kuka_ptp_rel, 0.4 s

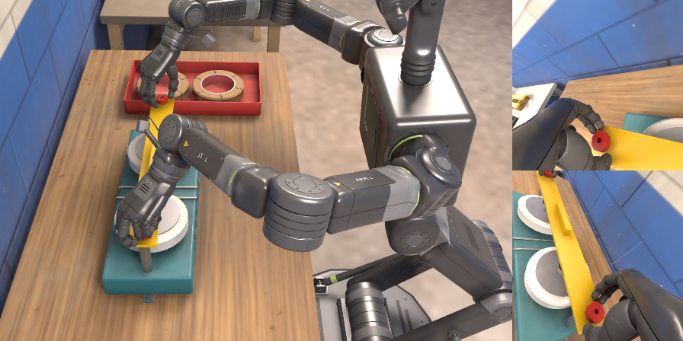R joints 95 52 -80 88 95 -63 -8, 574 -225 979, 0 0 -100, 73 68 0, 38, tips 15 20 125, 24 73 125, 6 73 125, -10 41 66, -22 39 60. L joints 118 35 -113 95 72 -87 102, 571 224 980, -1 0 -100, -73 -69 0, 38, tips 15 -20 124, 24 -73 125, 6 -73 125, -10 -40 66, -21 -39 59. Torso joints 243. Base. Camera 396 987 1851, -4 -73 -68, -100 2 4

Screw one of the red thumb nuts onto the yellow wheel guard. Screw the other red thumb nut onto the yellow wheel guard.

R: PTP_REL {A1 -0.12, A2 -0.88, A3 0.17, A4 -2.03, A5 0.36, A6 -0.15, A7 -1.30}
R: GRIP(37.2)
L: PTP_REL {A1 -0.40, A2 -0.84, A3 0.13, A4 -1.60, A5 0.05, A6 0.32, A7 -0.63}
